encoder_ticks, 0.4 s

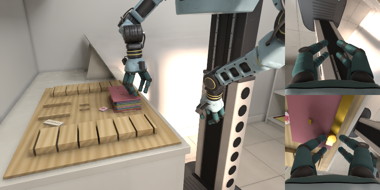R joints 39 31 -77 108 -132 86 63, 336 -57 879, -4 6 -100, -99 -16 3, 31, tips 18 -24 131, 19 24 131, -19 23 131, -19 -24 131. L joints 32 45 -114 110 -140 38 3, 74 86 760, -31 -35 -88, 22 -93 29, 19, tips 19 18 131, 19 -18 131, -19 -18 131, -19 18 131. Torso joints 831. Base. Camera 666 633 1140, -43 -84 -34, -89 46 -2
2488,2398,1176,3272,542,3024,2764,31,18,-24,131,19,24,131,-19,23,131,-19,-24,131,2408,2555,751,3300,453,2480,2081,19,19,18,131,19,-18,131,-19,-18,131,-19,18,131,831,0,0,2048

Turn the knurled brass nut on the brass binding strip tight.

2489,2392,1177,3268,542,3026,2766,29,18,-21,131,19,21,131,-19,21,131,-19,-22,131,2408,2556,751,3300,454,2480,2081,20,19,18,131,19,-18,130,-19,-18,130,-19,18,130,831,0,0,2048
